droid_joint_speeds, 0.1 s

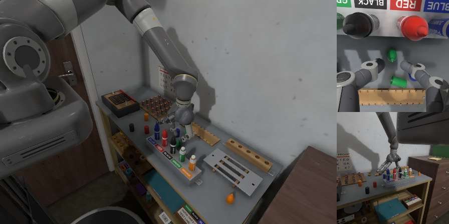R joints -34 65 -46 116 -84 -51 36, 514 -41 68, 0 5 -100, 4 100 5, 29, tips 0 -27 175, 30 123 159, 0 25 178, -30 125 157. Torso joints 913. Base. Camera 80 -430 584, 57 61 -55, 74 -67 2

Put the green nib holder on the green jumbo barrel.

[0.06, 0.13, 0.10, -0.07, 0.13, 0.06, -0.10, 0.81, 0.000, 0.000, 0.000, 0.000, 0.000, 0.000, 0.000, 0.000, 0.000, 0.000, 0.000, 0.000, 0.000, 0.000, 0.000, 0.00]
